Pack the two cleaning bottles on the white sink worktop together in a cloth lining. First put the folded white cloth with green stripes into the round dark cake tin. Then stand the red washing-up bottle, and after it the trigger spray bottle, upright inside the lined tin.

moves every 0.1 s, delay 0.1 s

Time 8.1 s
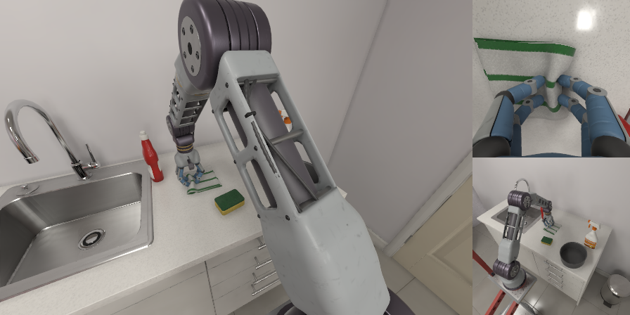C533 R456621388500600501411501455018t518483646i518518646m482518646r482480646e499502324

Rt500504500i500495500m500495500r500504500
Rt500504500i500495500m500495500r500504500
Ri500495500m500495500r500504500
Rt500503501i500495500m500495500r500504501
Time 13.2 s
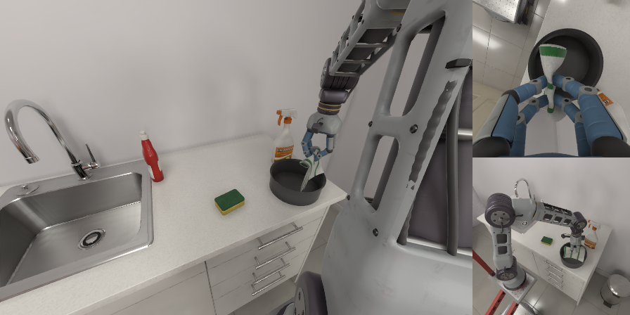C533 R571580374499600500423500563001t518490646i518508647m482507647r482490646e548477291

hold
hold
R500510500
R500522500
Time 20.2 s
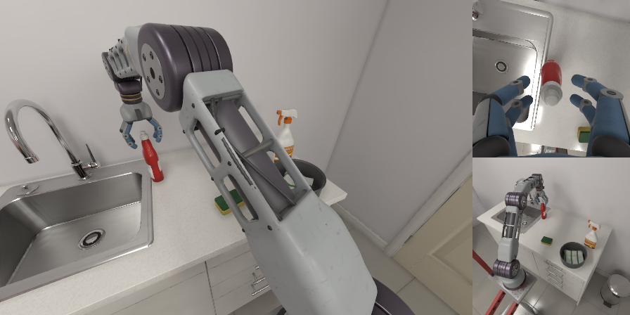C533 R416579395494600508580500560065t519460647i518540647m482540646r482460646e485509321

R498522502
R499516501
R500508501
hold
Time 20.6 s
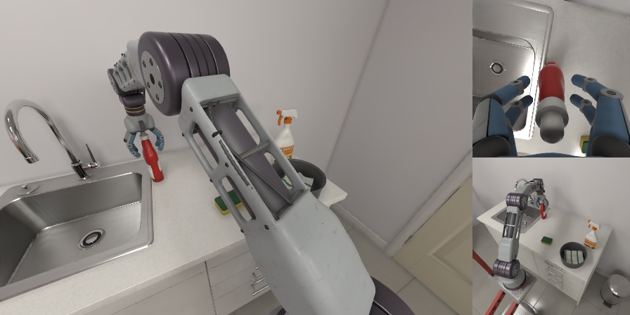C533 R416588396494600508580500560065t519460647i518540647m482540646r482460646e484511322

R500500500
Rt500502500i500498500m500498500r500502500
Rt500505500i500495500m500495500r500505500
Rt500509500i500491500m500491500r500509500
Rt500511500i500489500m500489500r500511500
Rt500511500i500488500m500488500r500512500
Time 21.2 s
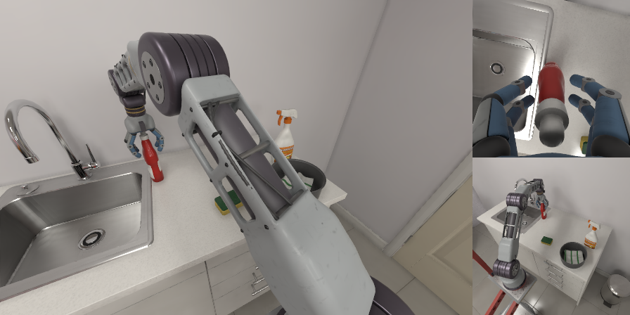C533 R416588396494600508580500560056t519464647i518536647m482536646r482464646e484511323

Rt500511500i500488500m500488500r500512500
Rt500505500i500496500m500496500r500504500
Rt500507498i500490497m500489497r500509498
Rt500516493i500476490m500475490r500523491
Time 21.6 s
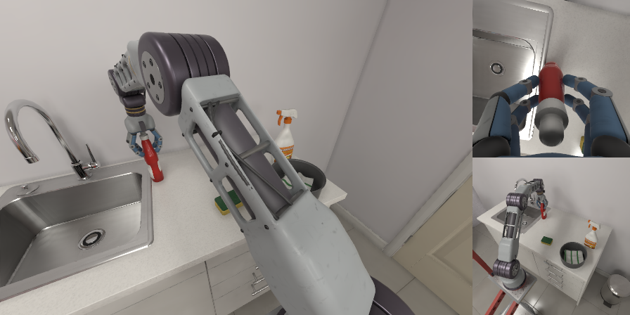C533 R416588396494599508580500560036t519474647i518526647m482527647r482474647e484511323

Rt500526488i500463482m500462481r500536482
Ri500465483r500535483
Rm500464484
hold
Rm500464483
hold
R500498500
R500489500
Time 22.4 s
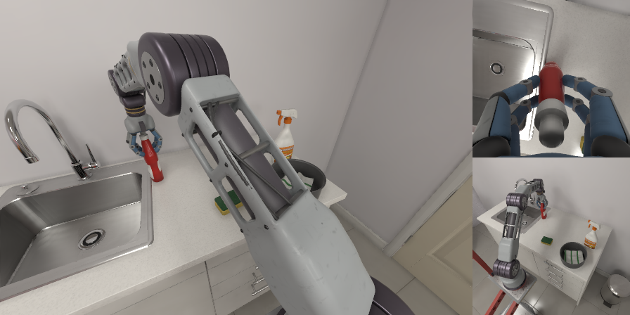C533 R416588396494600508580500560032t519477646i518524646m482525646r482476645e484511323

R501476499
R505461499500499500500
R512453498
R526456496500498500500
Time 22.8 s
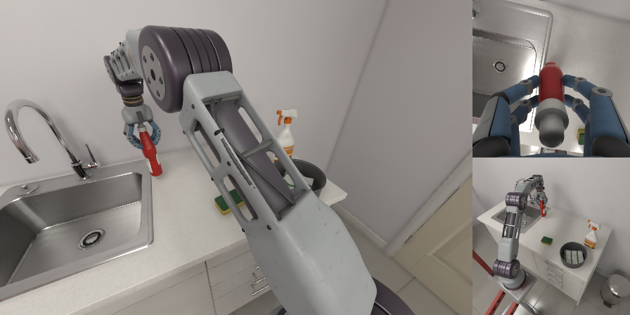C533 R417577396494600508580500560032t519477646i518524646m482525646r482476645e485510322

R538464493500497500500
R547476492500497500500
R551485491500497500500
R553493491
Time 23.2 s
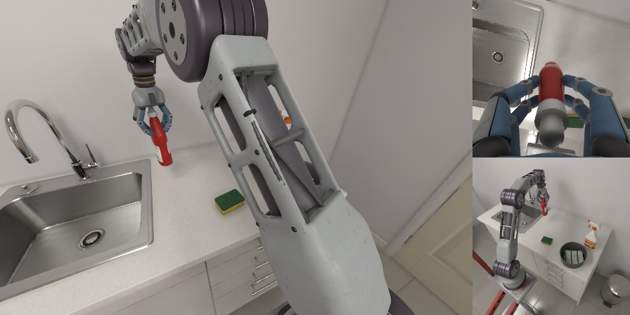C533 R434564393493599508577500563032t519477646i518524646m482525646r482476645e496498316

R553496491500498499500
R553498491500497499500
R553498490500497500500
R553498491500498500500
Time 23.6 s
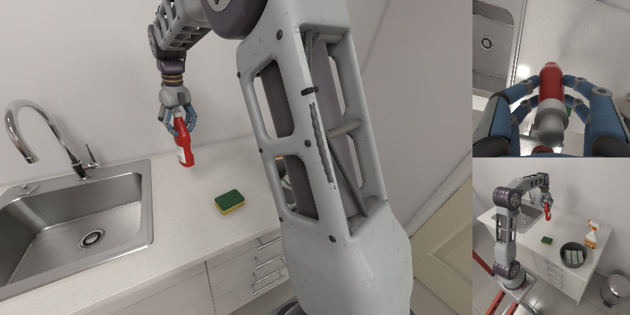C533 R457563389493599508575500566032t519477646i518524646m482525646r482476645e510487306

R553498491500498499500
R553498491500497499500
R553498490
R554498491500498500500
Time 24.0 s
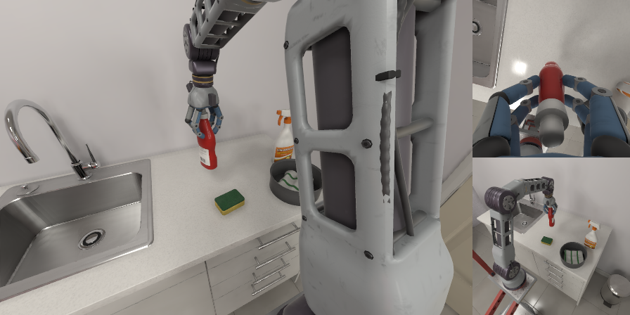C533 R480563385493599508572500569032t519477646i518524646m482525646r482476645e522480297

R553498491500497499500
R553498491500497499500
R553498490499498499500
R554498491499498499500
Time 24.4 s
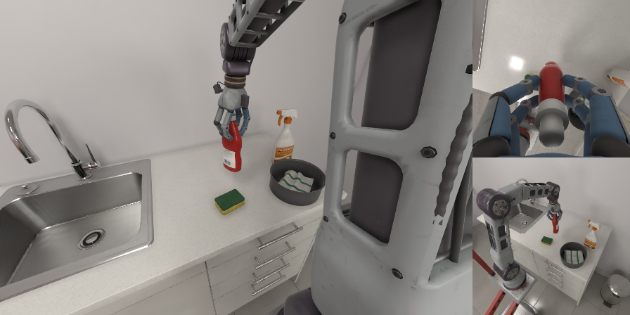C533 R503563381493599507570500572032t519477646i518524646m482525646r482476645e532477289

R553498491500498499500
R553498491500497500500
R553499491500497500500
R553499491500498499500
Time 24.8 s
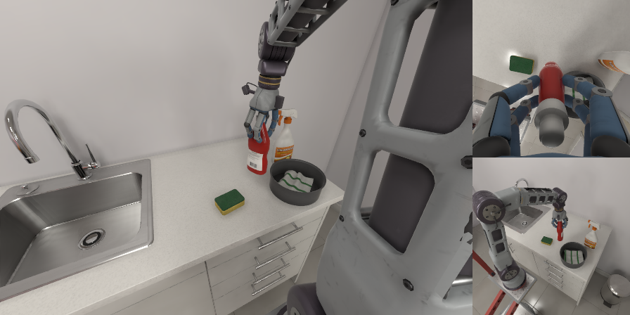C533 R526563377492599507567501574032t519477646i518524646m482525646r482476645e537475282

R552498491500498499500
R550498491500498499500
R547498492500498499500
R536498494500498499500
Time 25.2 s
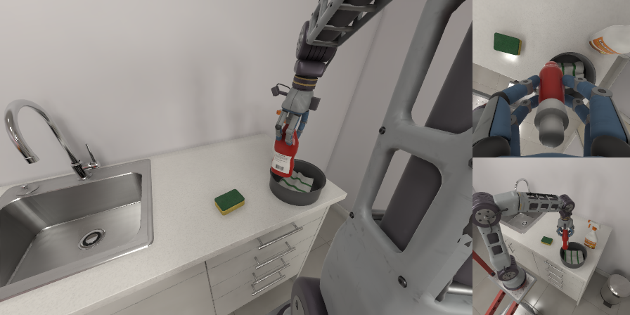C533 R548563373492599507565500576032t519477646i518524646m482525646r482476645e541474278

R524498496
R511499498
hold
hold
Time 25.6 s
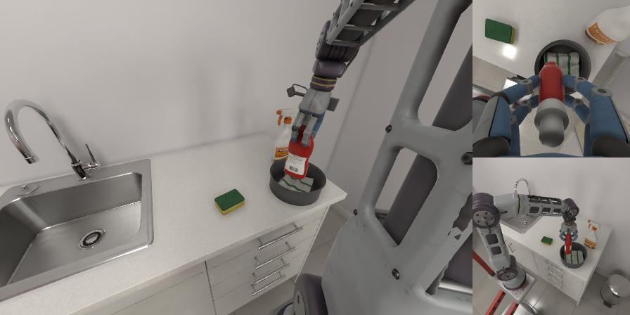C533 R557563371492600506563500577032t519477646i518524646m482525646r482476645e542474278

hold
R499509501
R499521501
R500533501
R500538500
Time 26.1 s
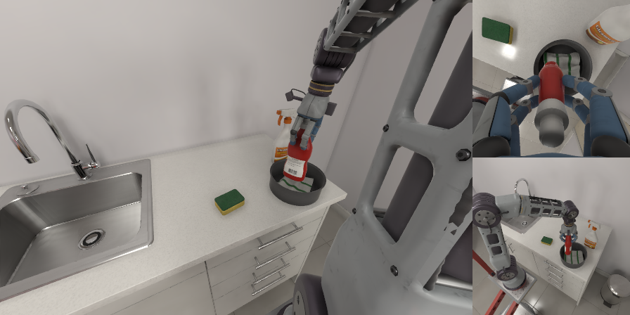C533 R556567372493600506563500577032t519477646i518524646m482525646r482476645e543475279

R500535500
R500527499500500501500
R500519499
R500515500t499518493i501473489m501472489r501527489
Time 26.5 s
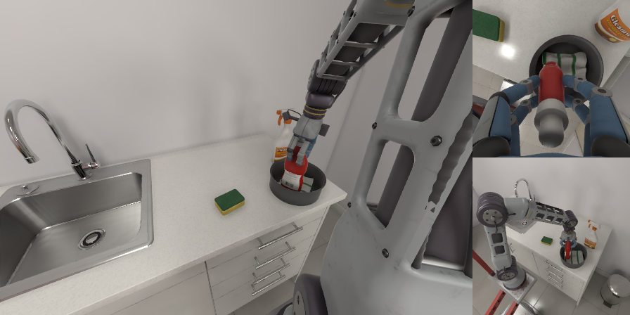C533 R556582372492599506563500577032t519477646i518524646m482525646r482476645e544476285

R500508500t500506498i500490497m500490497r500510497
Rt500499500i500500501m500500501r500500501
Ri500501500m500501500r500499500
Rt500499500r500499500
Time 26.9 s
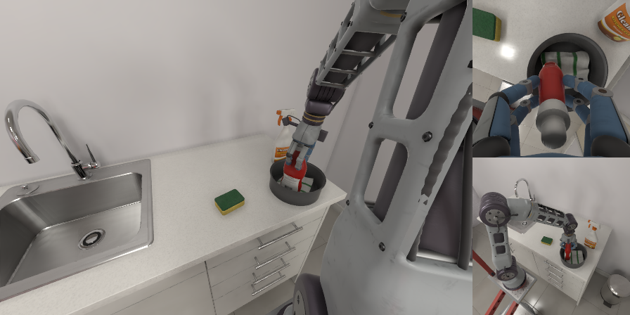C533 R556586372492599507563500577034t519476646i518526646m482527646r482475645e544476287

Rt500499500i500500499r500499500
Rt500497500i500501500m500501500r500497500
Rt500494500i500504500m500504500r500495500
Rt500494501i500505501r500494501
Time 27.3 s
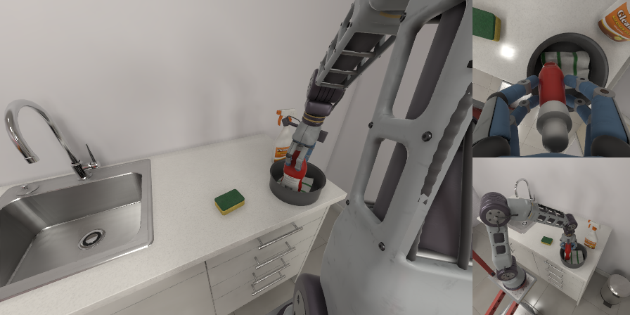C533 R556586372492599507563500577038t519474646i518528646m482529646r482473646e544476287

Rm500504501r500496501
Rm500503501
hold
hold
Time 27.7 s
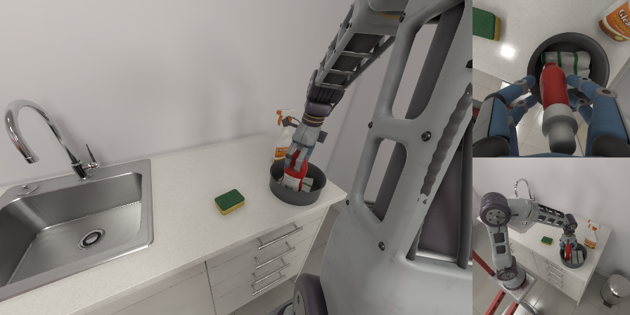C533 R556587372492599506563500577049t519468647i518532647m482534647r482468647e544476287

Ri500499500m500499500
Rm500498500
R500497500t500497500i500502500m500501500r500497500
R500488500t500494500i500505500m500504500r500494500
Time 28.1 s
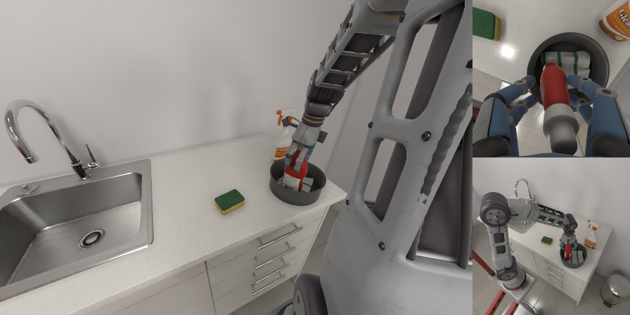C533 R556586372492599506563500577049t519468647i518533647m482534647r482468647e544476287

R500476500m500505499
R500463500i500504500m500503500
R500457500500499500500
R500459503499495499500
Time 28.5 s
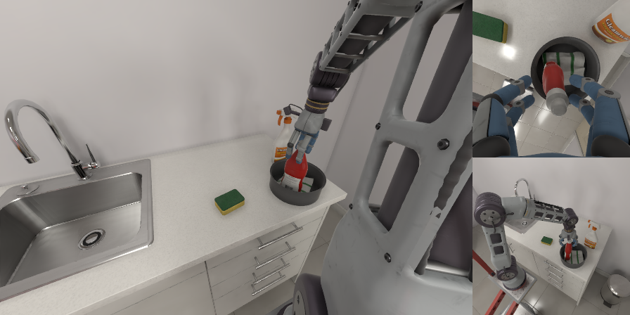C533 R556574372492599507563500577059t519462647i518537647m482538647r482462647e544475283

R500465507499491499500t500503500i500497500m500497500r500503500
R500474513500487499500t500505500i500495500m500495500r500505500
R501480519500484498500m500495500
R502485526499483498500m500496500
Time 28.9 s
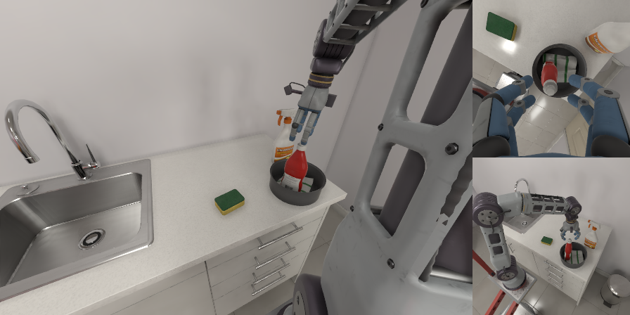C533 R556561376493600505551499586054t519465647i518535647m482535647r482465647e543475281

R503486531499482498500t500510498i500486497m500485497r500514497
R503487538500482498500t500502500i500499500m500499500r500502500
R502488543500483498500m500501500
R503491546500483498500
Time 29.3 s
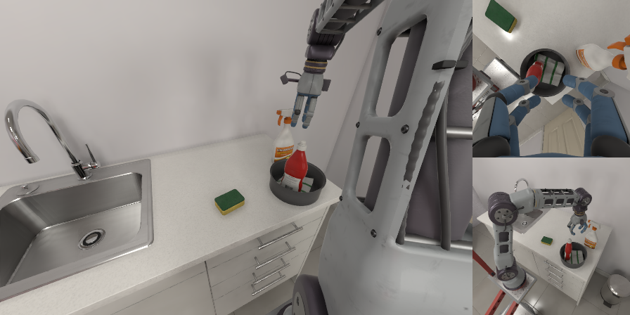C533 R558554390495600502526499596041t519471646i518527646m482527646r482473646e545478294

R503493546500483498500
R503494544500483498500
R503494542500483498500r500499500
R503494541500483498500
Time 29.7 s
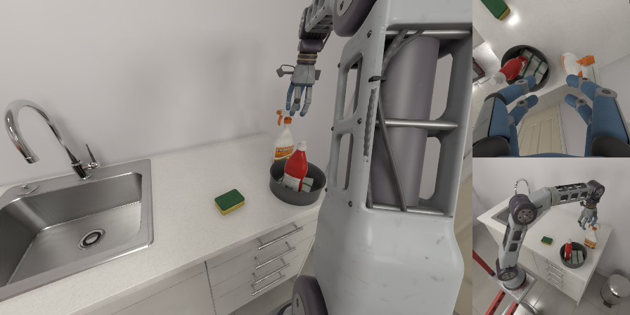C533 R559551409497600501501499600047t519469647i518532647m482531647r482469647e547486313

R502495540500483498500
R502496537500484498500
R502496533500485499500
R502496525501489499500
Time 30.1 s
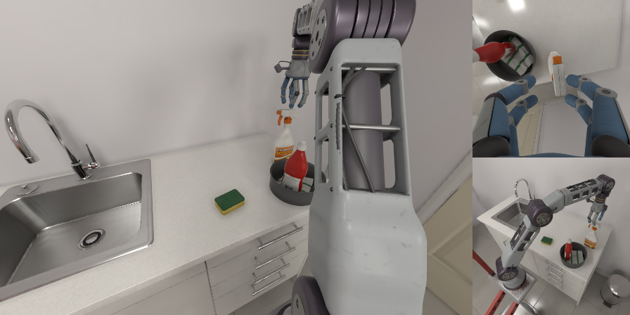C533 R560549426500600499476500597047t519469647i518532647m482531647r482468647e548498331

R501498516501493499500
R500498507
hold
hold
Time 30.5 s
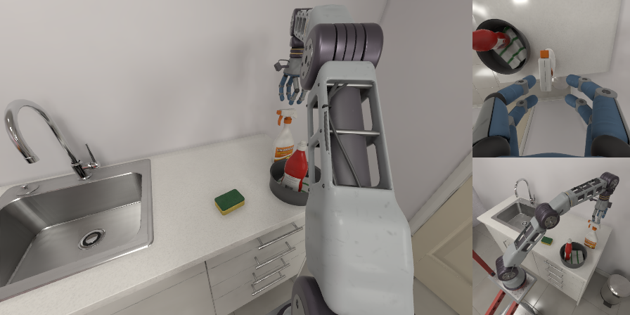C533 R561548432500600500467500595047t519469647i518532647m482531647r482468647e549507340

hold
R501508496500501500500
R503517493
R503522493500501500500
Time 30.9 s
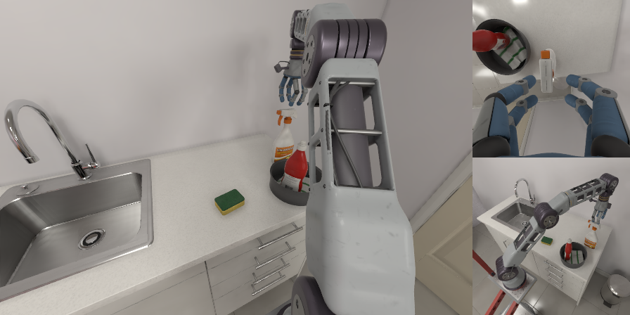C533 R561550431500600500468500595047t519469647i518532647m482531647r482468647e549506339

R502524495500501501500
R501521498
R500516499
R500509500
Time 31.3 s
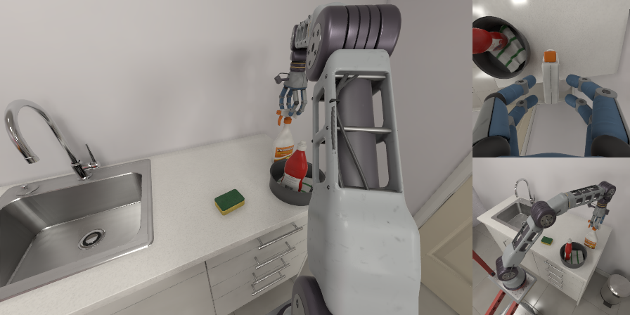C533 R562560429500600500469500595047t519469647i518532647m482531647r482468647e549502335

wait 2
Rt500502500i500498500m500498500r500502500
Rt500505500i500495500m500495500r500505500
Rt500508500i500491500m500491500r500509500
Rt500510500i500489500m500489500r500511500
